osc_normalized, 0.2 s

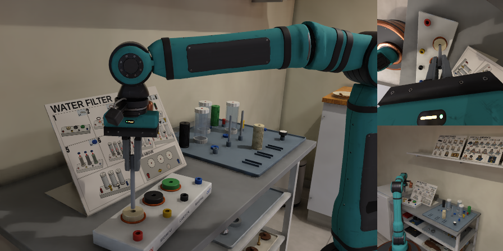R 488 408 168, 0 0 -100, 82 57 0, 9. Camera 10 891 461, 54 -79 -28, -82 -57 4

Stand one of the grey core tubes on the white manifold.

[0.001, -0.001, -0.042, 0.000, 0.000, 0.000, 0.87]
